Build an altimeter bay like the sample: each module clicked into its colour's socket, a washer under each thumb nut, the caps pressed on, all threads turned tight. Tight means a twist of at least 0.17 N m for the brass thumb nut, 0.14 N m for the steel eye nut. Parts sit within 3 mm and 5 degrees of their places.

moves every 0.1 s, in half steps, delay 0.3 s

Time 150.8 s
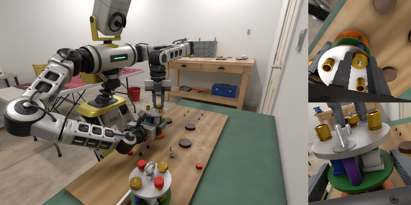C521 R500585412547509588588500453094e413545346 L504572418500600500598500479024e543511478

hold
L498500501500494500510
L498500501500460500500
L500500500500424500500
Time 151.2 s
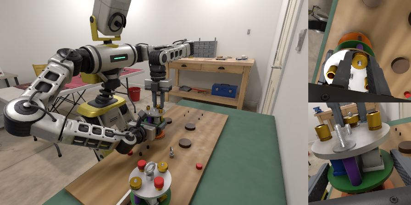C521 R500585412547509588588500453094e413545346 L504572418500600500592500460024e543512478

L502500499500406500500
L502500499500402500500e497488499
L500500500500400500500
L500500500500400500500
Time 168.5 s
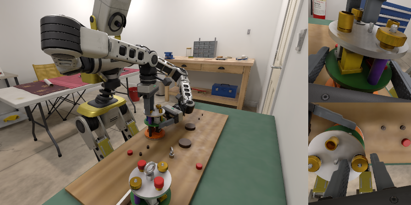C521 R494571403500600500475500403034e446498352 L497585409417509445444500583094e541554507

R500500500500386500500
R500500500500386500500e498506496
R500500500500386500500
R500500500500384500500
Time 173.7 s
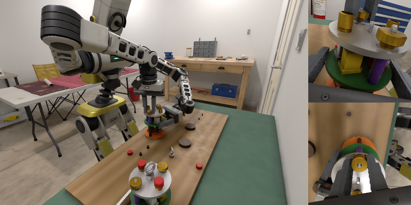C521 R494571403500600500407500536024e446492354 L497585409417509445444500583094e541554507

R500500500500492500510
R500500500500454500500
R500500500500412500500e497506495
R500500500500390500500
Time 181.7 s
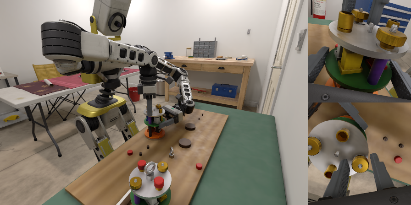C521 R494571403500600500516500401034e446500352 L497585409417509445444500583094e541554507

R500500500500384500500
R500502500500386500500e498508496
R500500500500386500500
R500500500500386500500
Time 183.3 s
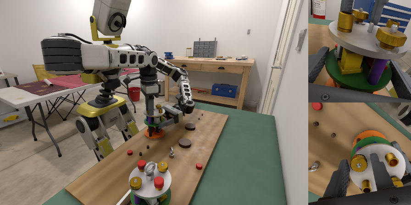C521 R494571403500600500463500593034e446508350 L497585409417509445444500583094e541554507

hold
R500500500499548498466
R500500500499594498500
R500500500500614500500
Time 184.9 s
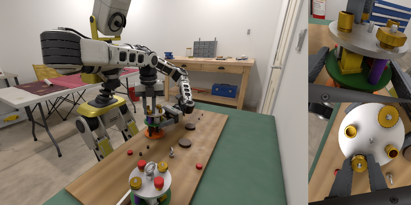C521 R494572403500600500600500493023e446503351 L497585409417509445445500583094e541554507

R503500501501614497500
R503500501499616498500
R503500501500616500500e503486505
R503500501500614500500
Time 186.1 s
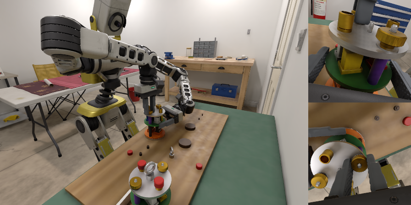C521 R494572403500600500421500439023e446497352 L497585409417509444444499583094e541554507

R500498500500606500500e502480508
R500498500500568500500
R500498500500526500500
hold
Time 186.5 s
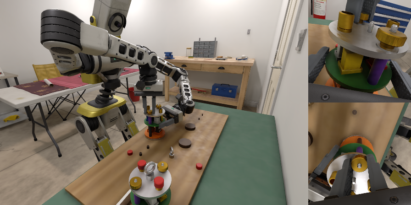C521 R494572403500600500402500518023e446494354 L497585409417509445444500583094e541554507

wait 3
R500496500
hold
hold
R500496500500454500511
R500496500500408500500
R500498500500388500500
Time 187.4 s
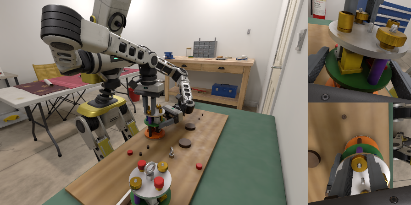C521 R494572403500600500412500547023e446492354 L497585409417509445444500583094e541554507

R498502501500386500500
R498502501500384500500e497510495
R500500500500384500500
R500500500498386501500
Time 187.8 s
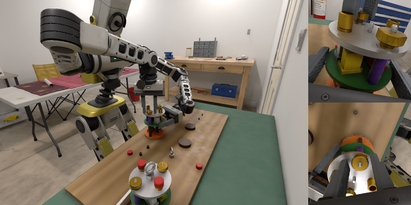C521 R494571403500600500400500495034e446495353 L497585409417509445444500583094e541554507

R500500500498386501500
R500500500500384500500
R500500500500386500500e498510496
R500500500500386500500
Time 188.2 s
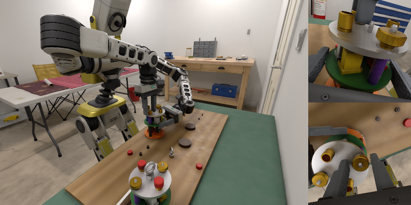C521 R494571403500600500437500422034e446498352 L497585409417509445444500583094e541554507

R500500500500384500500
R500500500500384500500e498508496
R500500500500386500500
R500500500500386500500
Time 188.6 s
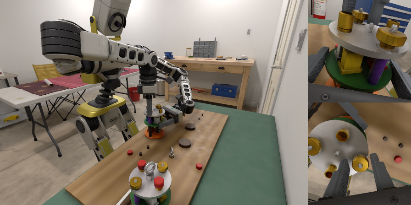C521 R494571403500600500516500401034e446500351 L497585409417509445444500583094e541554507

R500500500500386500500
R500500500500386500500e503506501
R500500500500386500500
R500500500500384500500
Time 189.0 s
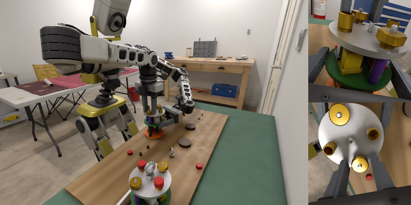C521 R494571403500600500584500446034e446503351 L497585409417509445444500583094e541554507

R500500500500384500500
R500500500500386500500e499504498
R500500500498386501500
R500500500498386501500
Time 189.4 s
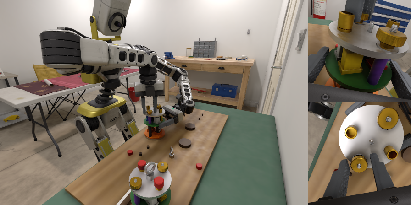C521 R494571403500600500596500527034e446505350 L497585409417509445444500583094e541554507

R500500500500386500500
R500500500500386500500e500502500
R498500501500384500500
R500500500500384500500
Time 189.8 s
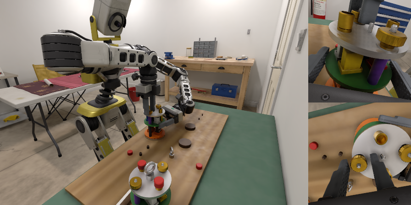C521 R494571403500600500544500590034e446506350 L497585409417509445444500583094e541554507

R500500500500392500500
R500500500500432500500
hold
hold
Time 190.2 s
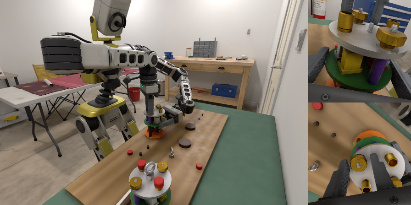C521 R494571403500600500462500593034e446508350 L497585409417509445444500583094e541554507

R500500500500500500500
hold
hold
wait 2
R500502500
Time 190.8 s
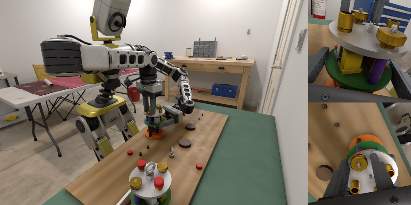C521 R494571403500600500436500577034e446509349 L497585409417509445444500583094e541554507

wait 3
R500500500500546500466
R500500500500594500500e502488504
R500500500500614500500
R499500503500614500500
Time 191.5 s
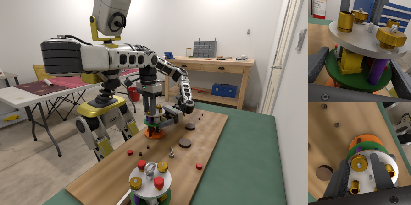C521 R494571403500600500436500577034e446509349 L497585409417509445444500583094e541554507

R499500503500614500500
R501500502500614500500e501490502
R501502502500614500500
R501502502500614500500
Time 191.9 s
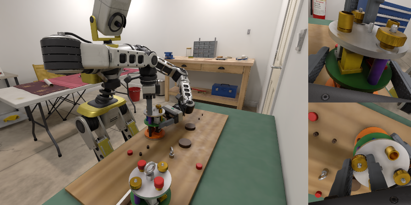C521 R494571403500600500516500599024e446507350 L497585409417509445445500583094e541554507

R501502502500614500500
R501502502502616499500e498488501
R501502502502616499500
R501500502500614500500
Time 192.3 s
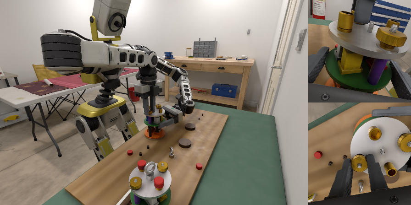C521 R494571403500600499578500563024e446506350 L497585409417509445445500583094e541554507

R502500504500614500500
R502502504500614500500e501490502
R501502502502616499500
R501502502502616499500
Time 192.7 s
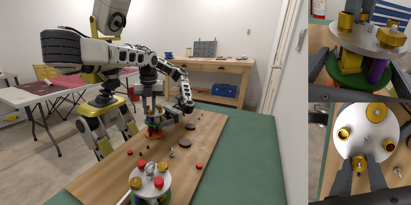C521 R494572403500600500599500484024e446504350 L497585409417509445445500583094e541554507

R501502502500614500500
R504502503500614500500e502484504
R503502501500616500500
R503502501499616498500
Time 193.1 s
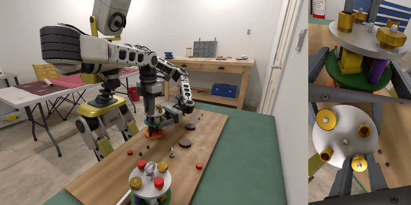C521 R494572403500600500544500410024e446502351 L497585409417509445445500583094e541554507

R503502501499616498500
R503502501500614500500e503486505
R503502501500614500500
R503502501500616500500
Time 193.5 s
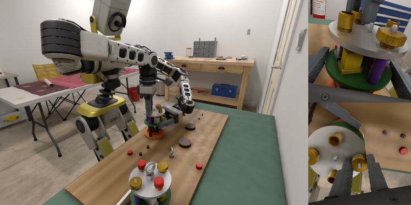C521 R494572403500600500473500404024e446500352 L497585409417509445445500583094e541554507

R501502502500616500500
R500502500500616500500
R500502500500616500500e502482508
R500502500500608500500
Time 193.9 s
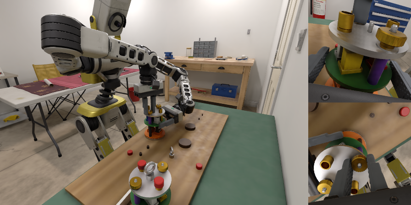C521 R494572403500600500410500456024e446497353 L497585409417509445445499583094e541554507

R500502500500568500500
R500502500500526500500
R500502500500506500500
hold
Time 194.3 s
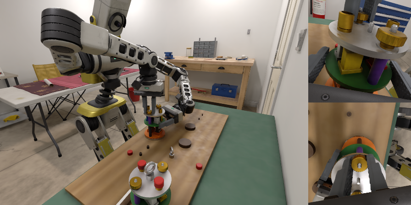C521 R494572403500600500406500535023e446494354 L497585409417509445445499583094e541554507

hold
R500502500500452500511
R500502500500402500500
R500500500500380500500
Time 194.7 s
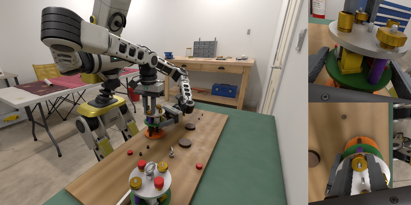C521 R494572403500600500411500546023e446494354 L497585409417509445445499583094e541554507

R500498500500378500500e501510497
R500500500500380500500
R502500499500380500500
R500500500500380500500
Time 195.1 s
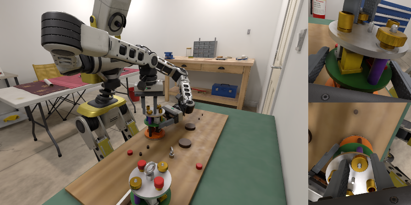C521 R494572403500600500400500492034e446496353 L497585409417509445445499583094e541554507

R500500500500386500500
R499500498500428500500
R500500500500472500500e497496499
hold
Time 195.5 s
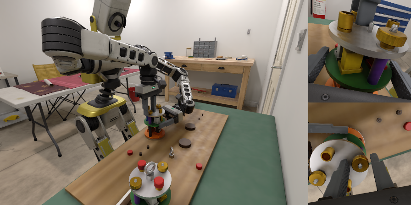C521 R494572403500600500452500412034e446500352 L497585409417509445444499583094e541554507

hold
R500500500500540500466
R500500500500580500500
R501500502500596500500
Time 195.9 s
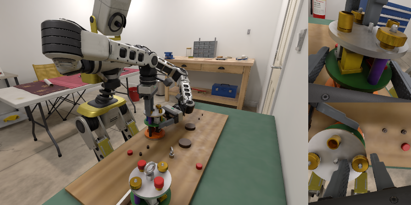C521 R494572403500600500473500404034e446500352 L497585409417509445444499583094e541554507

R500500500500596500500
R500500500499596498500e500484504
R500500500499596498500
R501500502500596500500
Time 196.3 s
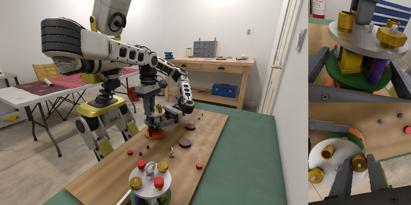C521 R494572403500600500434500425024e446499352 L497585409417509445445500583094e541554507

R501500502502590499500
R501500502502558499500
R502500499500524500500
R502500499
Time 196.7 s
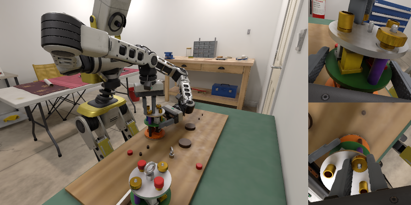C521 R494572403500600499400500493023e446496353 L497585409417509445445499583094e541554507

hold
R500500500500508500500
R500500500500546500500e500488504
R500500500500578500500
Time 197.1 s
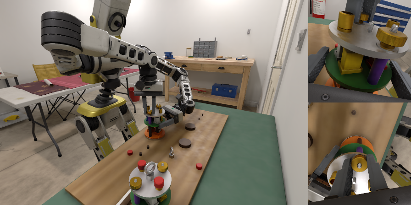C521 R494572403500600500401500510023e446496353 L497585409417509445445499583094e541554506

R502500499500560500500
R502500499500526500500
hold
hold
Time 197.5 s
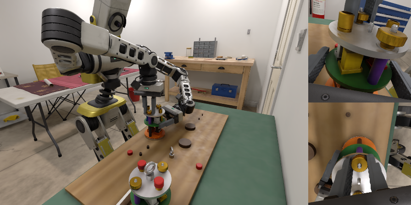C521 R494572403500600500410500543024e447494354 L497585409417509446445499584094e541554506

R500500500502502499510
hold
R500500500500502500500
hold
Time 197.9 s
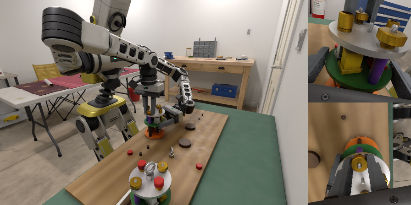C521 R494572403500600500412500547026e446494354 L497585409417509445445499584094e541554506

R500496500
R497474499
R496454495500496500500
R484454481500478500500
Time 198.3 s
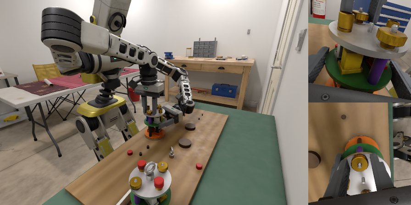C521 R494572403500600500412500548034e446494354 L497585409417509445444499583094e541554507

R471474461500460500500
R460520448500448500500
R455566442500442500500
R455588442500440500500e446552470
